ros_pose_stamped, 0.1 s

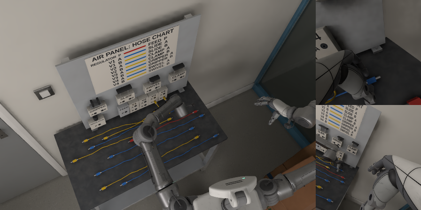R 456 -299 396, 16 24 -96, 94 27 23, 104, tips 9 -10 133, 25 112 135, 6 113 135, -11 113 131. L 768 31 9, 9 -32 -94, -95 -31 1, 13, tips 16 -30 122, 18 -71 123, 7 -47 80, -11 -43 71. Base. Camera -90 383 1598, 49 -11 -87, -17 -98 2
right_pose: {position: {x: 0.4556, y: -0.2989, z: 0.3961}, orientation: {x: -0.587, y: -0.796, z: -0.147, w: 0.008}}
right_gripper: {position: 0.1037}
right_thumb: {thumb_x: 0.0088, thumb_y: -0.0100, thumb_z: 0.1331}
right_index: {index_x: 0.0248, index_y: 0.1123, index_z: 0.1349}
right_middle: {middle_x: 0.0065, middle_y: 0.1127, middle_z: 0.1353}
right_ring: {ring_x: -0.0114, ring_y: 0.1131, ring_z: 0.1313}
left_pose: {position: {x: 0.7683, y: 0.0311, z: 0.0094}, orientation: {x: 0.798, y: -0.578, z: 0.133, w: 0.106}}
left_gripper: {position: 0.0128}
left_thumb: {thumb_x: 0.0163, thumb_y: -0.0300, thumb_z: 0.1223}
left_index: {index_x: 0.0177, index_y: -0.0714, index_z: 0.1234}
left_middle: {middle_x: 0.0070, middle_y: -0.0467, middle_z: 0.0797}
left_ring: {ring_x: -0.0111, ring_y: -0.0433, ring_z: 0.0710}
base: {forward: 0.0000, left: 0.0000, turn_left: 0.000}

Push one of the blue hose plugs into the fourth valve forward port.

right_pose: {position: {x: 0.4554, y: -0.2985, z: 0.3963}, orientation: {x: -0.587, y: -0.796, z: -0.147, w: 0.007}}
right_index: {index_x: 0.0249, index_y: 0.1122, index_z: 0.1349}
right_middle: {middle_x: 0.0065, middle_y: 0.1127, middle_z: 0.1354}
right_ring: {ring_x: -0.0114, ring_y: 0.1131, ring_z: 0.1314}
left_pose: {position: {x: 0.7700, y: 0.0281, z: 0.0014}, orientation: {x: 0.798, y: -0.578, z: 0.134, w: 0.105}}
left_gripper: {position: 0.0133}
left_thumb: {thumb_x: 0.0164, thumb_y: -0.0300, thumb_z: 0.1223}
left_index: {index_x: 0.0175, index_y: -0.0710, index_z: 0.1233}
left_middle: {middle_x: 0.0070, middle_y: -0.0469, middle_z: 0.0794}
left_ring: {ring_x: -0.0112, ring_y: -0.0433, ring_z: 0.0706}
